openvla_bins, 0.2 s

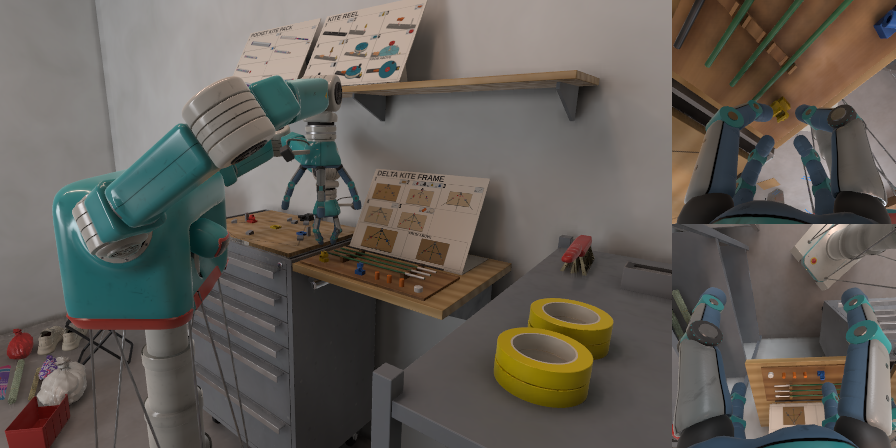R -29 -40 851, 0 97 24, -2 -24 97, 126, tips 0 -73 123, 72 0 123, 0 72 123, -72 0 123. L -28 46 1295, 0 97 23, 74 16 -65, 34, tips 0 24 123, 23 0 123, 0 -23 123, -23 0 123. Base. Camera 431, 0 -97 -24

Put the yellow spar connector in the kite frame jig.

128 128 128 128 128 128 255 128 128 128 128 128 128 128 128 128 128 128 128 124 133 131 128 137 130 70 128 128 128 128 128 128 128 128 128 128 128 128 128 128 128
